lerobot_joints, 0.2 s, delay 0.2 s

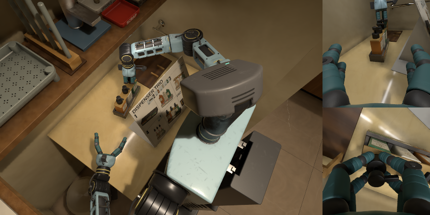R joints 73 43 -88 80 79 -78 -80, 533 -237 142, 0 0 -100, -48 88 0, 6, tips 19 -11 130, 19 12 130, -19 13 131, -19 -12 131. L joints 5 58 -50 104 -4 31 122, 408 97 164, 44 -90 -7, -89 -43 -13, 112, tips 19 66 131, 19 -66 131, -19 -66 131, -19 66 131. Torso joints 808. Base. Camera 85 240 1099, 20 -40 -90, -85 -52 4
{"right_j1.pos": 72.5, "right_j2.pos": 42.6, "right_j3.pos": -88.0, "right_j4.pos": 80.3, "right_j5.pos": 78.7, "right_j6.pos": -78.0, "right_j7.pos": -79.9, "right_grip.pos": 5, "right_thumb_x.pos": 19.3, "right_thumb_y.pos": -10.6, "right_thumb_z.pos": 129.8, "right_index_x.pos": 18.6, "right_index_y.pos": 11.7, "right_index_z.pos": 130.4, "right_middle_x.pos": -18.6, "right_middle_y.pos": 13.0, "right_middle_z.pos": 130.6, "right_ring_x.pos": -18.6, "right_ring_y.pos": -11.8, "right_ring_z.pos": 130.6, "left_j1.pos": 4.6, "left_j2.pos": 58.1, "left_j3.pos": -49.9, "left_j4.pos": 104.3, "left_j5.pos": -3.5, "left_j6.pos": 30.6, "left_j7.pos": 122.5, "left_grip.pos": 100, "left_thumb_x.pos": 18.6, "left_thumb_y.pos": 66.1, "left_thumb_z.pos": 131.0, "left_index_x.pos": 18.6, "left_index_y.pos": -66.2, "left_index_z.pos": 131.0, "left_middle_x.pos": -18.6, "left_middle_y.pos": -66.2, "left_middle_z.pos": 131.0, "left_ring_x.pos": -18.6, "left_ring_y.pos": 66.2, "left_ring_z.pos": 131.0, "t1.pos": 808.1, "forward.pos": 0.0, "left.pos": 0.0, "turn_left.pos": 0.0}

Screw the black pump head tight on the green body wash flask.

{"right_j1.pos": 70.8, "right_j2.pos": 42.1, "right_j3.pos": -85.6, "right_j4.pos": 80.1, "right_j5.pos": 77.1, "right_j6.pos": -79.2, "right_j7.pos": -22.9, "right_grip.pos": 0, "right_thumb_x.pos": 18.6, "right_thumb_y.pos": -2.6, "right_thumb_z.pos": 126.3, "right_index_x.pos": 18.6, "right_index_y.pos": -1.8, "right_index_z.pos": 124.4, "right_middle_x.pos": -18.6, "right_middle_y.pos": -2.0, "right_middle_z.pos": 124.3, "right_ring_x.pos": -18.6, "right_ring_y.pos": 2.6, "right_ring_z.pos": 123.8, "left_j1.pos": 4.6, "left_j2.pos": 58.1, "left_j3.pos": -49.9, "left_j4.pos": 104.3, "left_j5.pos": -3.5, "left_j6.pos": 30.6, "left_j7.pos": 122.4, "left_grip.pos": 100, "left_thumb_x.pos": 18.6, "left_thumb_y.pos": 66.1, "left_thumb_z.pos": 131.0, "left_index_x.pos": 18.6, "left_index_y.pos": -66.2, "left_index_z.pos": 131.0, "left_middle_x.pos": -18.6, "left_middle_y.pos": -66.2, "left_middle_z.pos": 131.0, "left_ring_x.pos": -18.6, "left_ring_y.pos": 66.2, "left_ring_z.pos": 131.0, "t1.pos": 808.4, "forward.pos": 0.0, "left.pos": 0.0, "turn_left.pos": 0.0}
